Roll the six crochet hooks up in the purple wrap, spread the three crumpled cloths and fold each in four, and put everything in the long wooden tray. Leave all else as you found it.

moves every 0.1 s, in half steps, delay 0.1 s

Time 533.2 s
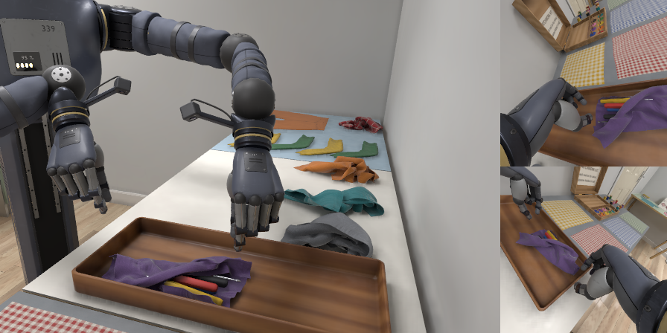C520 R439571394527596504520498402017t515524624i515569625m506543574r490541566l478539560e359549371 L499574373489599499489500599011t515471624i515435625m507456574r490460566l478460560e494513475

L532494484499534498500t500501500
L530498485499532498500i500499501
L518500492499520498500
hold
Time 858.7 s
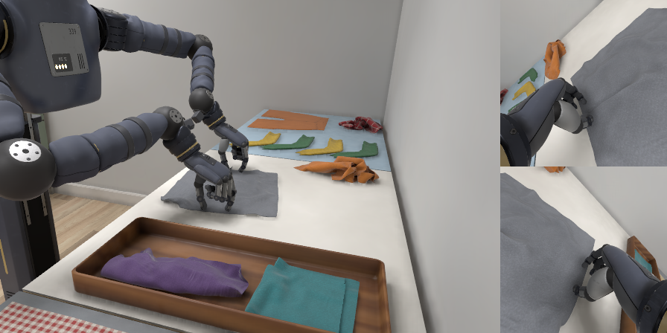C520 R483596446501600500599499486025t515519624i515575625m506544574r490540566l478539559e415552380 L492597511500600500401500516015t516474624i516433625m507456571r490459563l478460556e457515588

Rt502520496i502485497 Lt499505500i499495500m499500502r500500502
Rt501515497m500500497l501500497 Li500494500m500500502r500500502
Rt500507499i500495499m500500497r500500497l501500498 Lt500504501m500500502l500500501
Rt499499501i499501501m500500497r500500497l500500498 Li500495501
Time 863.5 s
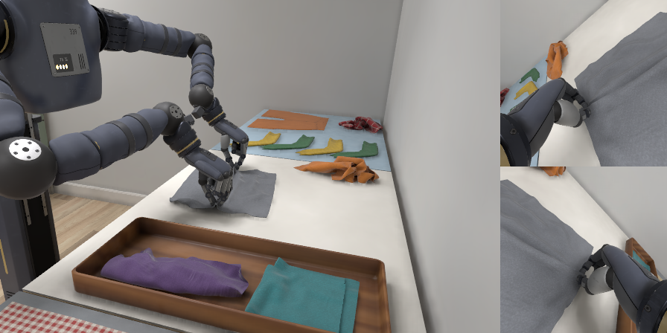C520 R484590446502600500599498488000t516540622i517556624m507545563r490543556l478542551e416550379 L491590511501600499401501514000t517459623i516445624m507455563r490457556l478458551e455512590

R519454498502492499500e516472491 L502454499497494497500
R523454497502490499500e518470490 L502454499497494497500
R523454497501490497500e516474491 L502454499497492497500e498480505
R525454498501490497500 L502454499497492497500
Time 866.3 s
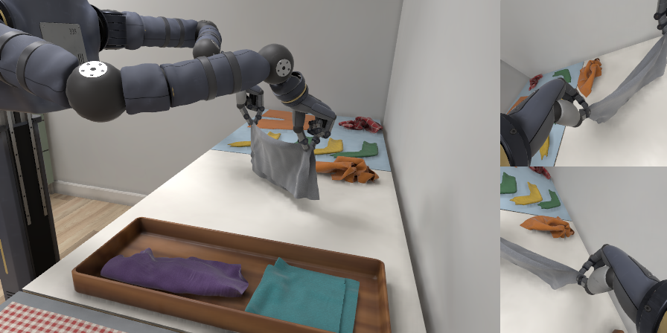C520 R536559448506599511587489547000t516540622i516556624m507545563r490543556l478542551e441524397 L504559505513599493403511477000t517459623i516445624m507455563r490457556l478458551e462503583

hold
hold
hold
hold
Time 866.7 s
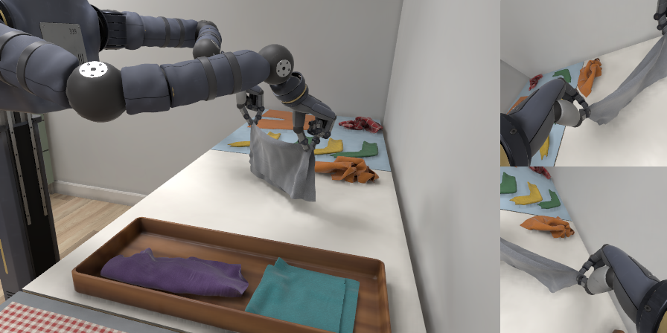C520 R536559448506599511587489547000t516540622i516556624m507545563r490543556l478542551e441524397 L504559505513599493403511477000t517459623i516445624m507455563r490457556l478458551e462503583

hold
hold
hold
hold
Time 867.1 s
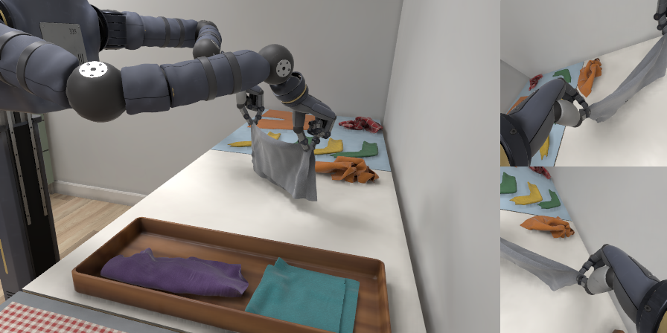C520 R536559448506599511587489547000t516540622i516556624m507545563r490543556l478542551e441524397 L504559505513599493403511477000t517459623i516445624m507455563r490457556l478458551e462503583

hold
hold
hold
hold
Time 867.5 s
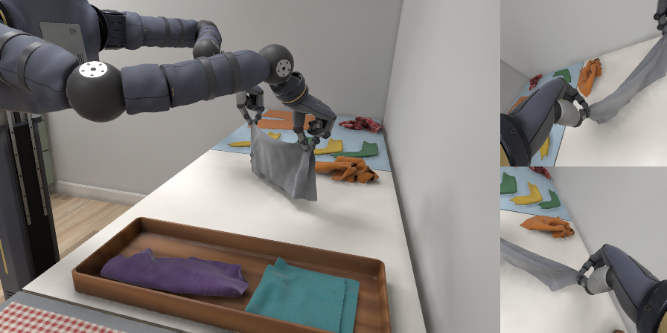C520 R536559448506599511587489547000t516540622i516556624m507545563r490543556l478542551e441524397 L504559505513599493403511477000t517459623i516445624m507455563r490457556l478458551e462503583

hold
hold
hold
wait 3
R498516501 L499502503
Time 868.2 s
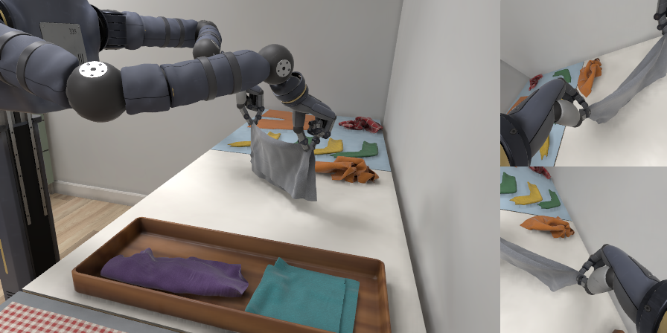C520 R536559448506599511587489547000t516540622i516556624m507545563r490543556l478542551e441524397 L504559505513599493403511477000t517459623i516445624m507455563r490457556l478458551e462503583

R495534504 L495504504
R492536508 L494506507
R493522510e496506495 L493504510
R488512512 L489500514
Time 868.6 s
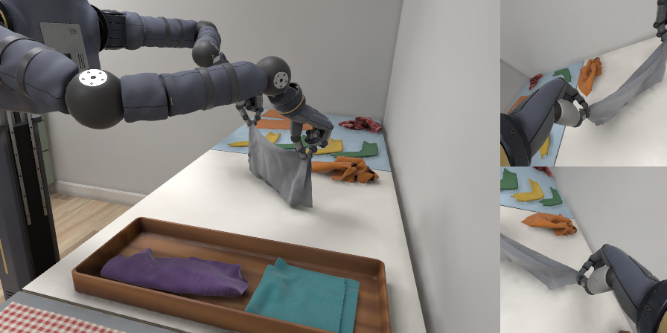C520 R534565449506599511587490547000t516540622i516556624m507545563r490543556l478542551e439527397 L503560507513599493403511477000t517459623i516445624m507455563r490457556l478458551e461503584

R485504515 L483500516
R481502521 L480500520
R479500527 L480500524
R479500527 L479500527
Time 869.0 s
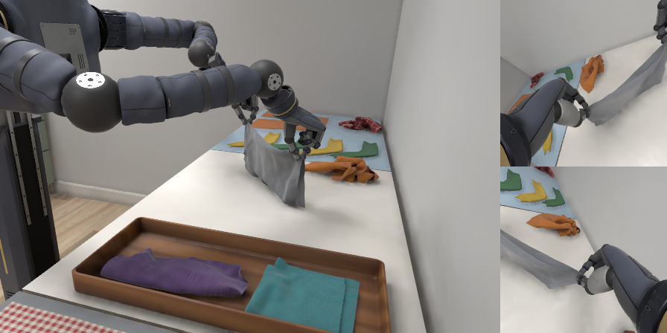C520 R530566454506599511587489547000t516540622i516556624m507545563r490543556l478542551e439529396 L498560512513599493403511477000t517459623i516445624m507455563r490457556l478458551e457504589

R481500526 L481500526
R485500522 L485500522
R490500517 L491498519
R497496512 L497498514
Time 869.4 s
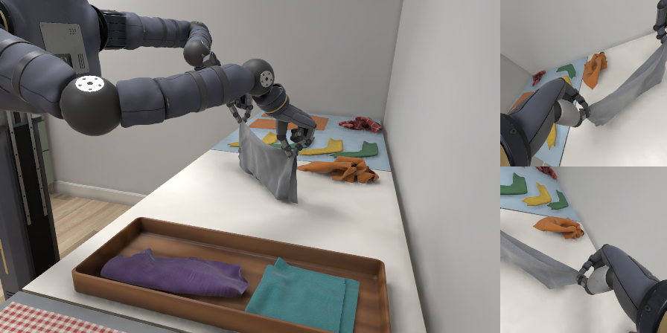C520 R527566459506599511587489547000t516540622i516556624m507545563r490543556l478542551e438530396 L496559517513599493403511477000t517459623i516445624m507455563r490457556l478458551e452504594

R502488510 L502496510
R504478509 L503492507
R503470507 L503490507
R504462505 L504488505
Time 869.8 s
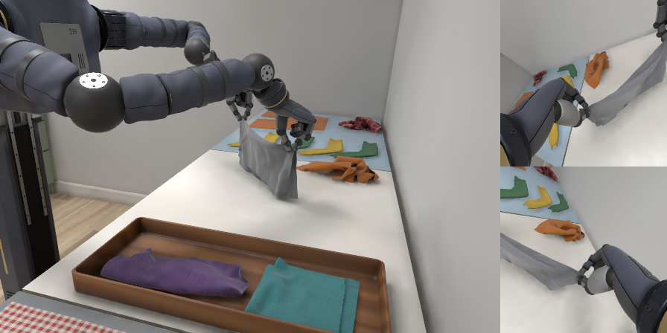C520 R528562460506599511587489547000t516540622i516556624m507545563r490543556l478542551e439528397 L496558518513599493403511477000t517459623i516445624m507455563r490457556l478458551e450503595

R503462503 L503488503
R503476501
R500492500 L500496500
hold
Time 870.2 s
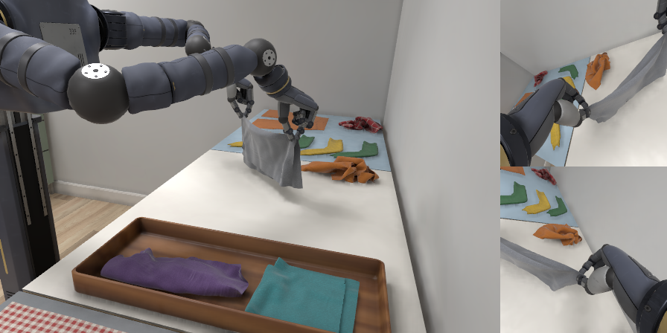C520 R528557461506599511587489547000t516540622i516556624m507545563r490543556l478542551e441525398 L497556519513599493403511477000t517459623i516445624m507455563r490457556l478458551e450503596

hold
L500500500
hold
hold
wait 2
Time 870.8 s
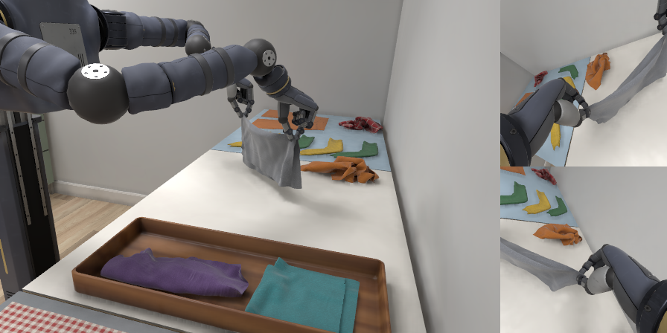C520 R528557461506599511587489547000t516540622i516556624m507545563r490543556l478542551e440525398 L497556519513599493403511477000t517459623i516445624m507455563r490457556l478458551e450503596

hold
R497516493 L496518491e511498491
R493534484 L493534484
R490542476 L490540478
R489542474 L487542475
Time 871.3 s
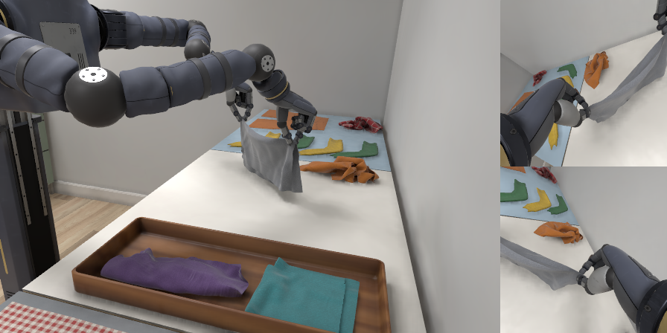C520 R527563458506599511588490547000t516540622i516556624m507545563r490543556l478542551e438529395 L495562516513599493403511477000t517459623i516445624m507455563r490457556l478458551e453504593

R483540472 L483542472
R477542468 L477542468
R473542464 L472542462498500501500
R469542459 L469542459
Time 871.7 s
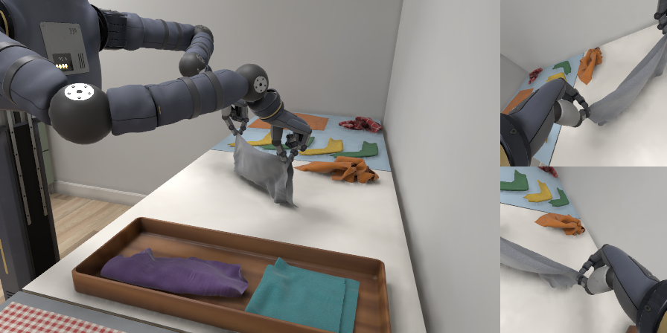C520 R522572451506599511587489547000t516540622i516556624m507545563r490543556l478542551e433535389 L491572509513599492403511477000t517459623i516445624m507455563r490457556l478458551e460509586

R466540458 L466540458e536524452
R467538460e467516460 L465538461
R466534462 L466534462501500497500
R465532465502500499500 L464532463
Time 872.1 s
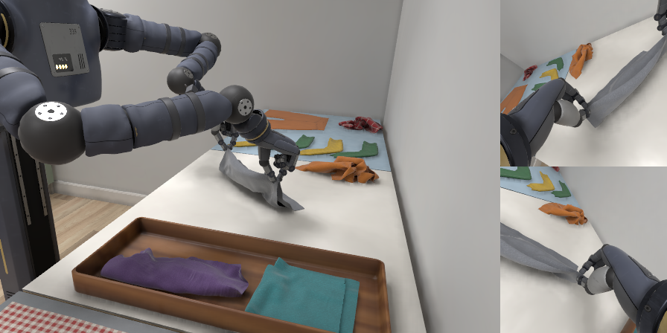C520 R515580442506599511587489547000t516540622i516556624m507545563r490543556l478542551e425539380 L484580500514599492403511477000t517459623i516445624m507455563r490457556l478458551e467516575

R463530466503500497500 L463530466500500496500
R463528466504500494500 L463528466501500493500
R464526468504500494500 L464526468503500492500
R467524471504500494500 L466524471502500495500
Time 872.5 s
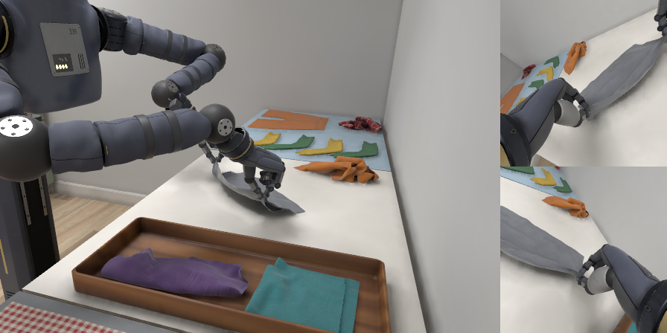C520 R508586436509599513587485547000t516540622i516556624m507545563r490543556l478542551e415543372 L477586493517598493404515477000t517459623i516445624m507455563r490457556l478458551e470525563

R469522474504498494500 L469522474502500495500e509530450
R470520476502498495500 L471520478501500493500e507528451
R473516479502500495500 L473516479501500493500
R476514480504500494500 L474516481502500495500
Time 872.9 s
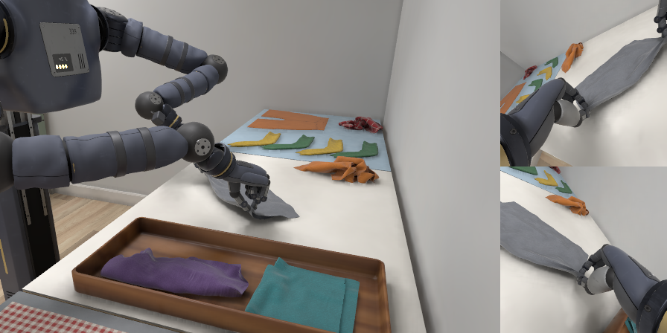C520 R502591430514598516586480547000t516541622i516556624m507545563r490543556l478542551e407546367 L470591488522597494405520477000t517459623i516445624m507455563r490457556l478458551e472532553

R477514482504500494500 L475514483502500495500e509506450
R478512485 L478512485502500495500e518484442
R486506493501500497500 Le514482463
L497502499
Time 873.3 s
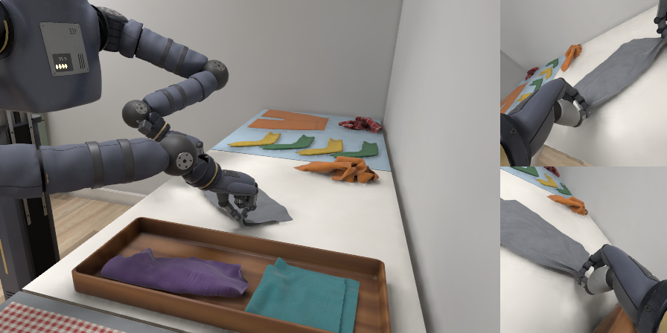C520 R497593426518597518585476547000t516541622i516556624m507545563r490543556l478542551e401547364 L465593484526596496406524477000t517459623i516445624m507455563r490457556l478458551e474531543

R501500502 L499500503500500500500
hold
R500500500
hold
